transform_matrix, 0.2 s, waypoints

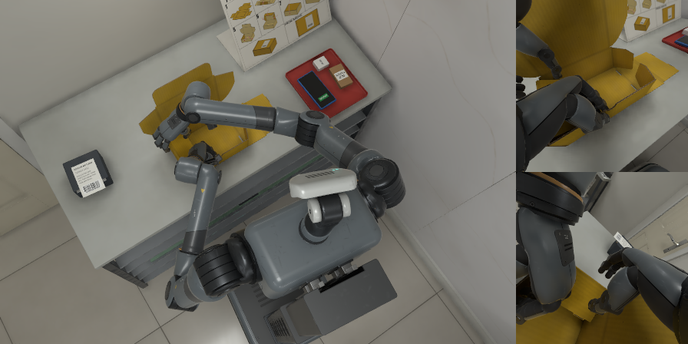R 563 172 113, 6 2 -100, -13 99 1, 57, tips 17 10 123, 27 84 125, 6 84 125, -16 84 121. L 469 77 62, -19 -43 -88, -98 6 18, 0, tips 17 -37 122, 24 -52 124, 6 -52 123, -13 -50 120. Base. Camera -85 245 1572, 28 -18 -94, -44 -90 4
right matrix: -0.989 -0.133 0.058 0.563 -0.133 0.991 0.015 0.172 -0.059 0.007 -0.998 0.113; gripper: 0.057; thumb: 0.017 0.010 0.123; index: 0.027 0.084 0.125; middle: 0.006 0.084 0.125; ring: -0.016 0.084 0.121
left matrix: 0.023 -0.981 -0.192 0.469 -0.902 0.063 -0.428 0.077 0.432 0.183 -0.883 0.062; gripper: 0.000; thumb: 0.017 -0.037 0.122; index: 0.024 -0.052 0.124; middle: 0.006 -0.052 0.123; ring: -0.013 -0.050 0.120
base: 0.000 0.000 0.000

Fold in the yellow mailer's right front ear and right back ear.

right matrix: -0.990 -0.133 0.056 0.563 -0.132 0.991 0.019 0.173 -0.058 0.012 -0.998 0.076; gripper: 0.041; thumb: 0.017 0.025 0.123; index: 0.026 0.075 0.125; middle: 0.006 0.078 0.125; ring: -0.016 0.079 0.121
left matrix: 0.028 -0.977 -0.211 0.469 -0.901 0.066 -0.429 0.076 0.433 0.202 -0.878 0.057; thumb: 0.021 -0.063 0.111; index: 0.023 -0.040 0.119; middle: 0.006 -0.045 0.120; ring: -0.013 -0.048 0.119
base: 0.001 0.000 0.001
